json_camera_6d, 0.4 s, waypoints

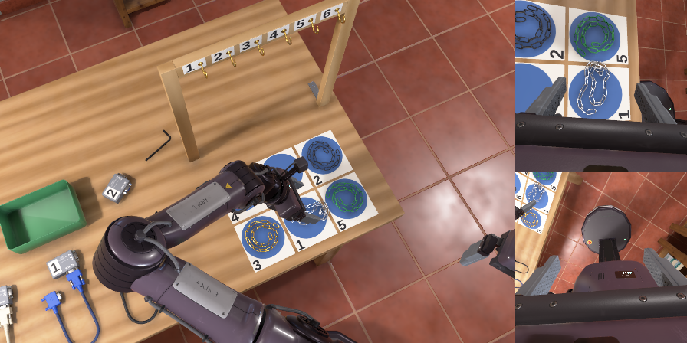R 348 150 690, -1 34 94, 86 49 -17, 110. L 116 73 1196, 59 24 77, 34 80 -50, 90. Camera 2063, 1 -34 -94
{"right": {"position": [0.348, 0.150, 0.690], "rotation": [0.514, -0.804, 0.299, 0.858, 0.485, -0.170], "gripper": 0.110}, "left": {"position": [0.116, 0.073, 1.196], "rotation": [0.736, -0.557, -0.385, 0.339, 0.795, -0.503], "gripper": 0.090}}

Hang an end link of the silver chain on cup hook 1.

{"right": {"position": [0.348, 0.150, 0.690], "rotation": [0.514, -0.804, 0.299, 0.858, 0.485, -0.170], "gripper": 0.110}, "left": {"position": [0.096, 0.077, 1.215], "rotation": [0.823, -0.435, -0.365, 0.325, 0.888, -0.326], "gripper": 0.090}}
